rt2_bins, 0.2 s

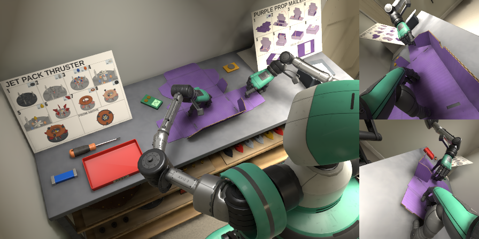R 547 -221 1, 12 11 -99, -4 99 11, 33, tips 15 14 109, 16 79 110, 6 44 74, -10 40 66, -22 39 60. L 571 50 17, 15 1 -99, -16 99 -1, 80, tips 15 1 124, 21 -94 126, 4 -94 125, -12 -94 122, -28 -96 107. Base. Camera -149 503 1035, 55 -27 -79, -43 -90 1

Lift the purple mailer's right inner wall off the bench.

0 129 129 127 128 128 128 167 128 128 128 128 128 128 128 128 128 128 128 128 128 128 128 128 128 128 128 128 128 43 128 128 128 128 128 128 128 128 128 128 128 128 128 128 128 128 128 128
